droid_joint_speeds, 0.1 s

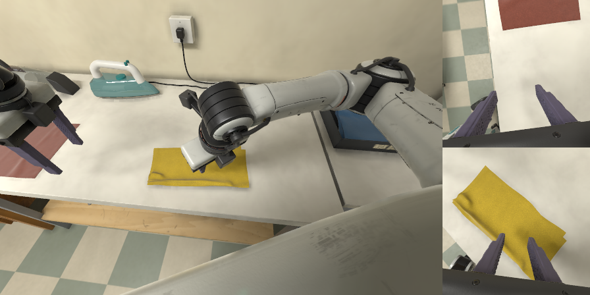R joints 80 30 -83 128 -115 97 79, 390 -70 73, 32 4 -95, 27 -96 5, 48. L joints 108 47 -106 96 -85 89 -64, 497 279 117, 5 12 -99, 93 -36 0, 80. Torso joints 364. Base. Head -17 52. Camera 141 -22 466, 58 -18 -79, -30 -95 0

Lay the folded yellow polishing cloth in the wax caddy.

[0.06, -0.40, -0.14, -0.39, -0.18, 0.22, 1.00, 0.63, 0.00, 0.04, 0.01, -0.16, -0.01, 0.02, -0.20, 0.38, 0.003, 0.000, 0.000, 0.00, 0.00, 0.00]
